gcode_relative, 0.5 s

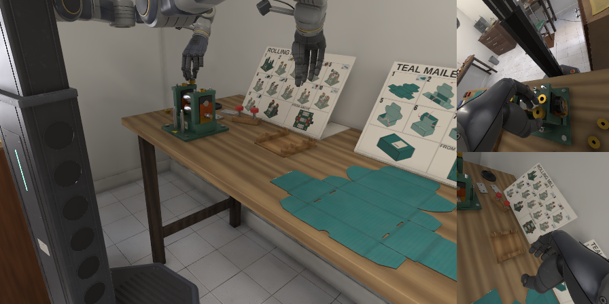R 375 -374 247, 0 0 -100, 94 35 0, 44, tips 15 17 124, 22 76 126, 4 76 126, -13 76 121, -27 78 109. L 470 88 186, 0 0 -100, 95 30 1, 25, tips 14 -26 124, 24 -66 125, 7 -66 125, -10 -43 56, -22 -41 51. Base. Camera -405 -717 411, 74 54 -41, 59 -81 0

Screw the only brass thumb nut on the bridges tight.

T1 G91 G1 X0.2 Y0.5 Z0.1
T2 G91 G1 X0.2 Y0.1 Z-0.1 A0.0 B0.1 C56.7 S30.7
T2 M100 (thumb) 1.0 0.5 0.0
T2 M100 (index) -0.1 -1.2 -0.1
T2 M100 (middle) 0.0 -1.9 0.1
T2 M100 (ring) 0.2 1.9 7.1
T2 M100 (little) 0.4 1.9 6.3
